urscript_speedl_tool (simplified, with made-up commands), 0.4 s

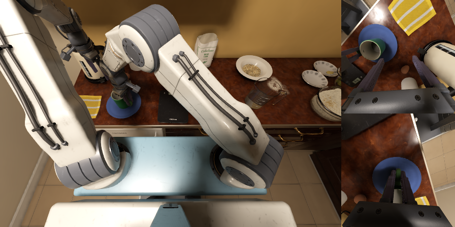R -215 588 383, -1 100 1, -50 0 -87, 14. L -346 492 486, 0 100 0, -83 0 56, 80. Camera 671, 0 88 47, 100 0 0

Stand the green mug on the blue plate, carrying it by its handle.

right: speedl(in_tool([0.000, -0.001, 0.016, 0.00, 0.01, 0.00]), a=5)
right: rq_move(108)
left: speedl(in_tool([0.000, 0.000, 0.000, 0.00, 0.00, 0.00]), a=5)
left: rq_move(0)
